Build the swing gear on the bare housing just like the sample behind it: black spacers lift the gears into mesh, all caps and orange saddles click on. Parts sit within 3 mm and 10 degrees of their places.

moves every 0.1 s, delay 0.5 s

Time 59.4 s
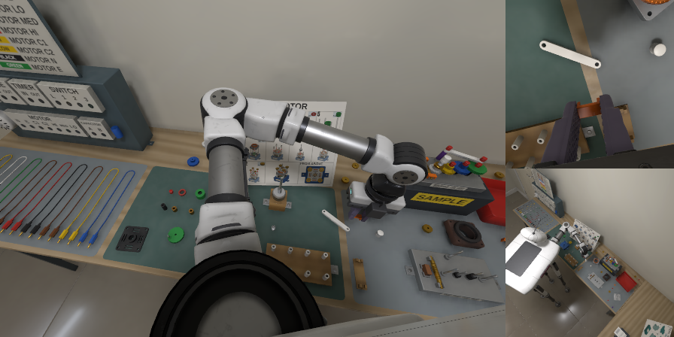C552 R574638312499600500598500481022e488569337 E491552

R556514480500499499500
R545511484
R533508489
R520505495
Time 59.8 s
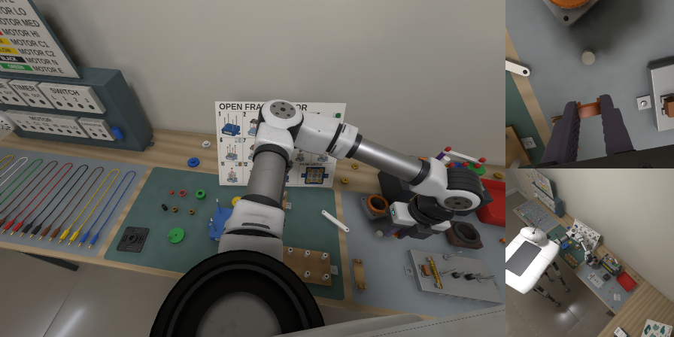C552 R599645303500600500599500483022e516576336 E491552

R510503497500500500500
R504501499
hold
hold
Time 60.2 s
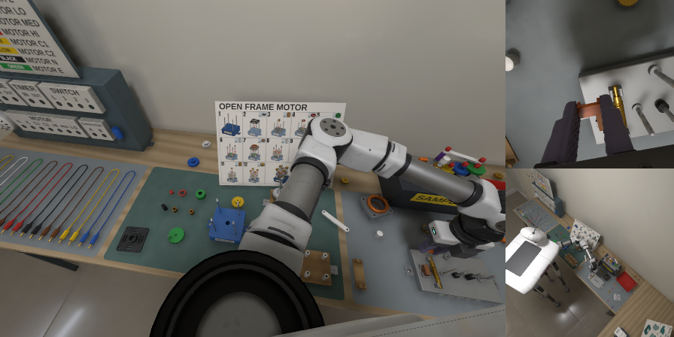C552 R621651295500600500599500485022e538580328 E491552

hold
R499505499
R499510498
R499513498
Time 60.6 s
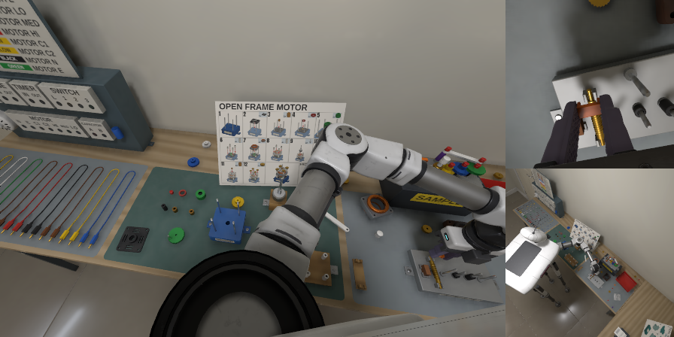C552 R627652293500600500599500485022e544581325 E491552

R500510499
hold
R500502500
hold
hold
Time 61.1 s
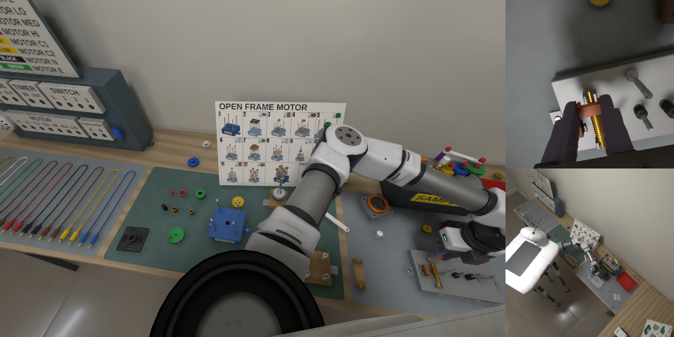C552 R627654293500600500599500485022e544582325 E491552

hold
hold
R501500500
R501502500
R500504500
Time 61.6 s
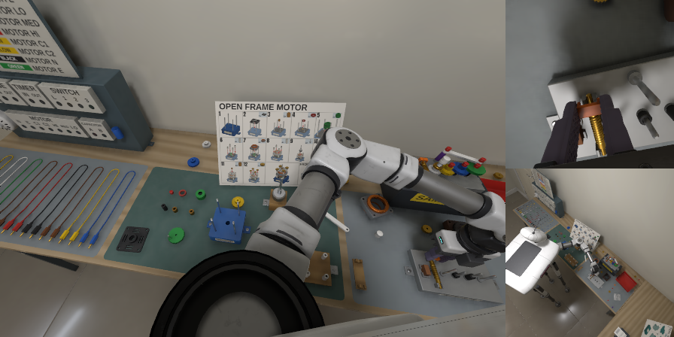C552 R627657292500600500599500485022e544583325 E491552

R500506500
R500507500
R500509500
R500510500
R500512500
R500514500
